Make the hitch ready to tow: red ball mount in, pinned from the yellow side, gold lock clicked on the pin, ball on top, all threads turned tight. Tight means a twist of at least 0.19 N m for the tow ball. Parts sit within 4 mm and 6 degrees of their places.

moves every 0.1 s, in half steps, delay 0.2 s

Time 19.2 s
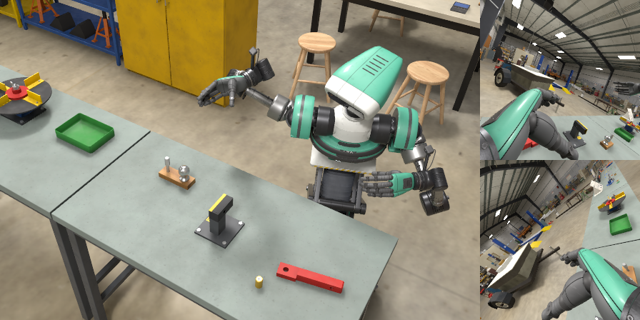C542 R489745596465522409408511538096t515488623i521606624m504606625r487607622l472604602e506788690 L616786552416533543554541573096t515512623i521394624m504394625r487393622l472396602e699852587

hold
L500498503496498496500
L497496506488496489500
L495492511483496481500
L491492519477494475500
L486492523474492472500
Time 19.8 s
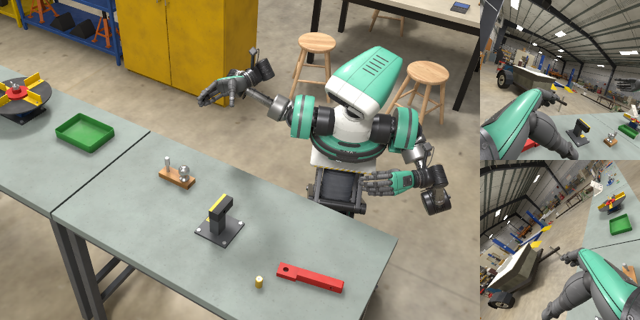C542 R489746596465522409408511538096t515488623i521606624m504606625r487607622l472604602e506788690 L616786553418542539556542571096t515512623i521394624m504394625r487393622l472396602e701848585

L484494529474492472500
L482494530474492472500
L481494532472492474500
L481494534472492474500
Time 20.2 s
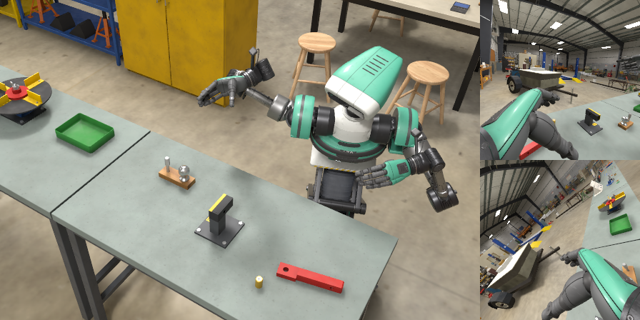C542 R489746596465522409408511538096t515488623i521606624m504606625r487607622l472604602e506788690 L613786558427563524560544566096t515512623i521394624m504394625r487393622l472396602e703839582

L481496534474492472500
L480496533474492472500
L480496533472492474500
L480498533472492474500
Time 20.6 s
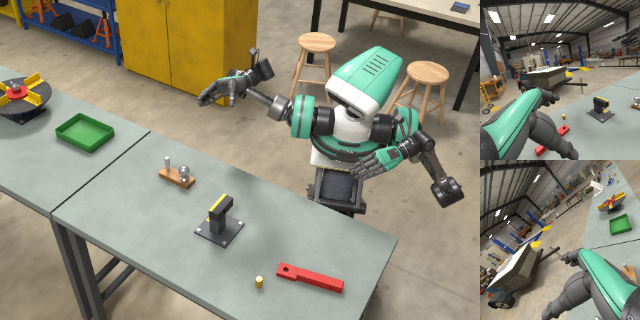C542 R489746596465522409408511538096t515488623i521606624m504606625r487607622l472604602e506788690 L610786564440580506565544561096t515512623i521394624m504394625r487393622l472396602e703829579

L480498533472492474500
L482498530472492474500e476450488
L485498527472492474500
L488498522475492477500
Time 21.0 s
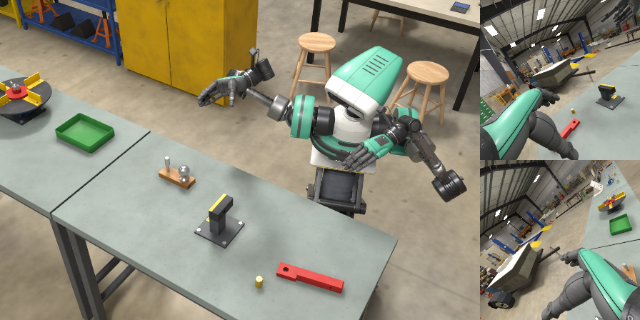C542 R489746596465522409408511538096t515488623i521606624m504606625r487607622l472604602e506788690 L606786569454588488569544557096t515512623i521394624m504394625r487393622l472396602e701820577

L490498513478494482500
L495500509486498489500
L499500504494500494500
hold
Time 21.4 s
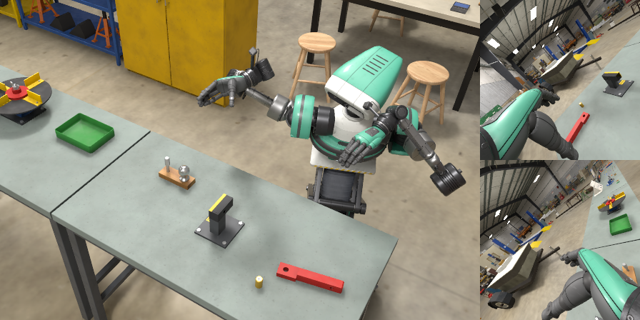C542 R489746596465522409408511538096t515488623i521606624m504606625r487607622l472604602e506788690 L604786572469590470573543553096t515512623i521394624m504394625r487393622l472396602e696810575

L501498499
hold
hold
R501496501 L500498500
R502488504e499494499 L500488503e511480505
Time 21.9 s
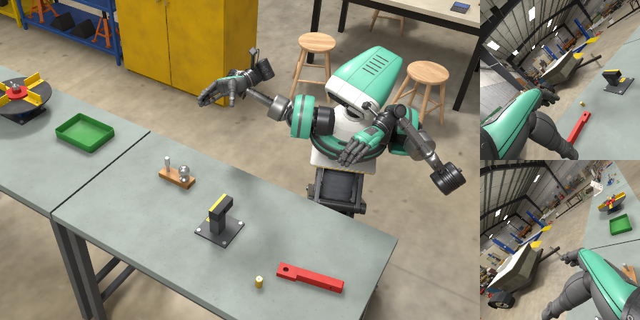C542 R489746596465522409408511538096t515488623i521606624m504606625r487607622l472604602e506788690 L605786572470590470574542553096t515512623i521394624m504394625r487393622l472396602e696810575

R502474507e496482499 L500474506e523454516
R502458507497500500500e497464503 L502458507499500501500e530436523
R502446507e502448507 L503446506e526432525
R502446504e504444507 L503446503e519436524
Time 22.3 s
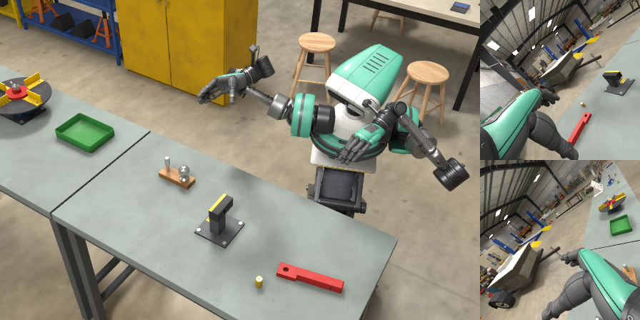C542 R489742597465522409408511538096t515488623i521606624m504606625r487607622l472604602e505786690 L604782573470590470574542553096t515512623i521394624m504394625r487393622l472396602e698805576

R500454500e503446508 L501454499e515442519
R500460497e503450508 L499462499500500500500e513450518
R500460497e502452507 L499462499e512452517
R500460500e502452507 L500460500e512452517
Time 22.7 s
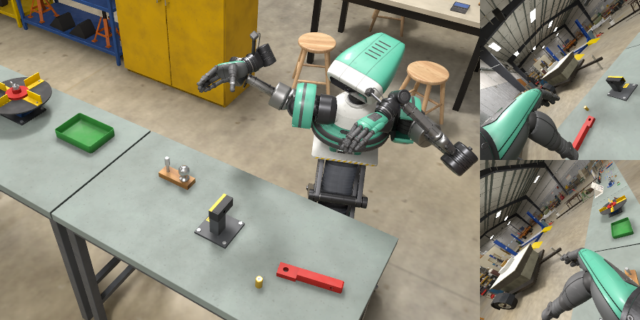C542 R489731598465521409408512538096t515488623i521606624m504606625r487607622l472604602e506775691 L605771573469590469574543553096t515512623i521394624m504394625r487393622l472396602e703792581

R500458500e502450507 L501458499e509450517
R501458499e502448507 L501458499e509450517
R500456497e503446506 L500456497e509448517
R498458496501500501500e503448506 L500460497e510450515
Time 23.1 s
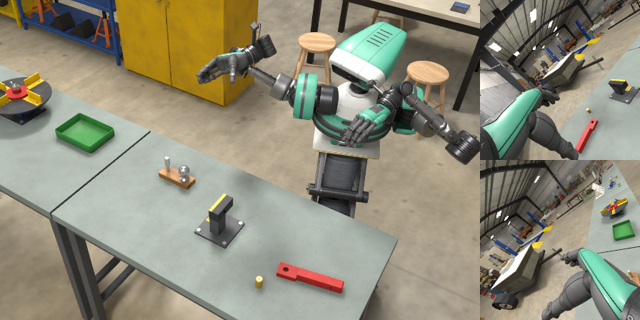C542 R489721597465521409408511538096t515488623i521606624m504606625r487607622l472604602e507761693 L605761573470590469574543553096t515512623i521394624m504394625r487393622l472396602e705779585

R498464496e500456503 L500466497e509454514
R500476494e496466502 L500476497e510462512
R501492496501500499500e496484499 Le507478507
R500500497 L500498497501500499500
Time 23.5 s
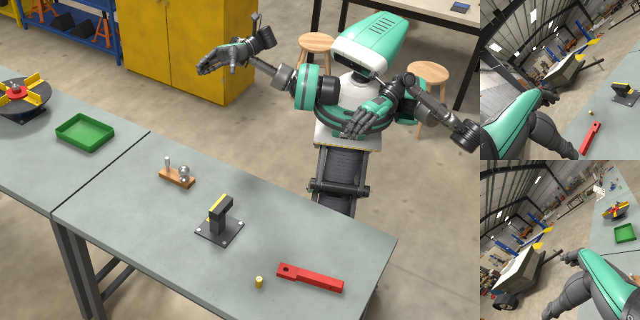C542 R489714596465522409408511538096t515488623i521606624m504606625r487607622l472604602e507752694 L605754573470590469574543553096t515512623i521394624m504394625r487393622l472396602e708769588

L500504497
hold
hold
hold
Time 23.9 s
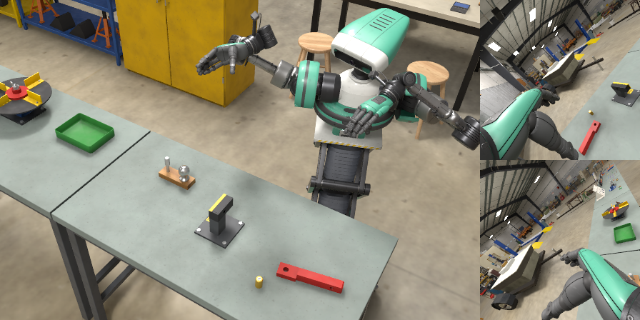C542 R489714596465523409408511538096t515488623i521606624m504606625r487607622l472604602e507751694 L605755572470591470574542553096t515512623i521394624m504394625r487393622l472396602e708768589

B501505497
B504514490
B507526482
B510537476
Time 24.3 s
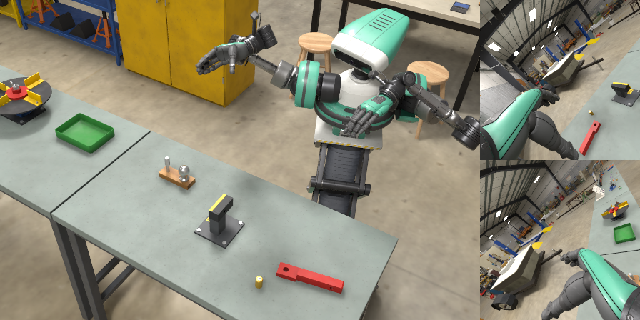C542 R489714597464522409409512539096t515488623i521606624m504606625r487607622l472604602e509751694 L604754572470591470575542552096t515512623i521394624m504394625r487393622l472396602e709768587

B513546470
B516554464
B518560460
B519564457
